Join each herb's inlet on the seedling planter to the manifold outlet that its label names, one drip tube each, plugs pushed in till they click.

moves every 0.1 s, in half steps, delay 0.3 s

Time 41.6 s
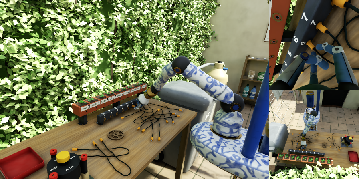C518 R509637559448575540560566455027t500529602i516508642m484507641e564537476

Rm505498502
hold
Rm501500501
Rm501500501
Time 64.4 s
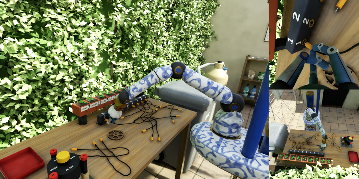C518 R465638499461584538560555441014t500529602i507499642m491501643e559544474

hold
hold
R498500503
hold
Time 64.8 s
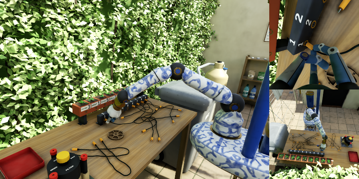C518 R463637500461584538560555441015t500529602i508501643m491503643e559545475

hold
R494498506511500512500
R492496509519500522500
R487494508513500516500
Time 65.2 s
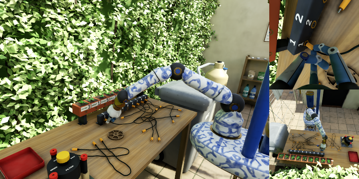C518 R463637500461584538560555441015t500529602i508501643m491504643e559545475

R484494513
R482494517
R479496517
R479496517
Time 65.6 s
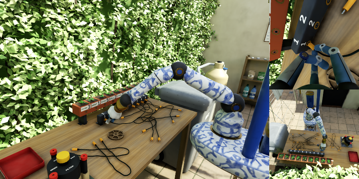C518 R462636500453576545554565446017t500529602i509505644m492507644e559543468

R477494520501500503500
R476494522
R473494523
R473496523
